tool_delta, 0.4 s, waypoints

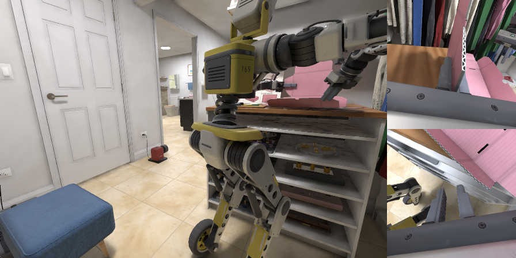R 607 39 762, -8 81 58, 99 1 13, 20. L 647 -29 1084, 62 5 -79, -79 1 -62, 3. Base. Camera 957, -1 22 98, 100 2 0

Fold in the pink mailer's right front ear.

R483526514503495501482 L496500499500499499497 B500500500
